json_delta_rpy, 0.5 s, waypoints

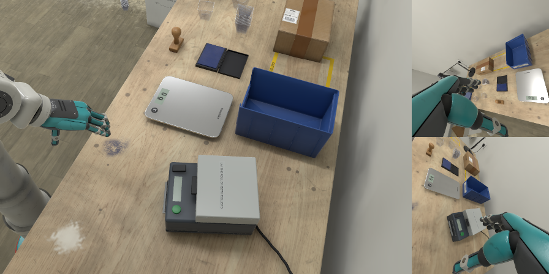R 257 -304 334, 0 0 -100, 100 0 0, 63, tips 10 -8 81, 14 69 82, 3 70 83, -8 70 80, -19 69 68. L 416 -33 502, 0 0 -100, -100 0 0, 63, tips 10 8 81, 14 -69 82, 3 -70 83, -8 -70 80, -19 -69 68. Camera 266 -670 810, 30 48 -83, 89 -45 6

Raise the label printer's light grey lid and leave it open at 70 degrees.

{"right": {"position": {"x": -0.3, "y": 0.8, "z": -50.4}, "rotation": {"roll": -0.1, "pitch": 0.0, "yaw": 0.0}}, "left": {"position": {"x": -0.2, "y": 0.3, "z": -50.4}, "rotation": {"roll": -0.1, "pitch": -0.1, "yaw": 0.0}}}
